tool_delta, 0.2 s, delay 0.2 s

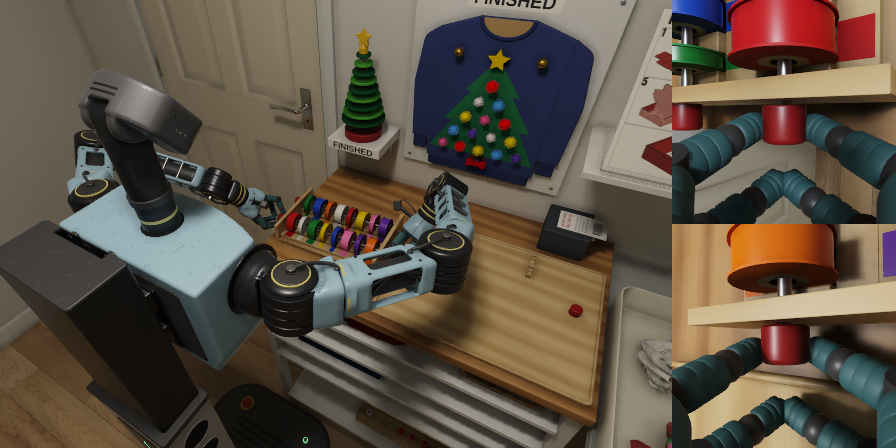R 124 765 722, -56 79 -24, 41 52 75, 19, tips 19 -16 130, 19 18 131, -19 5 126, -19 -5 127. L -207 764 902, 57 77 29, -39 56 -73, 17, tips 18 17 130, 19 -16 131, -19 -5 130, -19 5 130. Base. Camera 802, -3 66 75, 100 4 0

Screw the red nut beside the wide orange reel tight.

R500499499513500506485t500527486i500459474m500474482r500526481 L501500499515501506485t500475488i500541472m500534472r500466472 B500500500
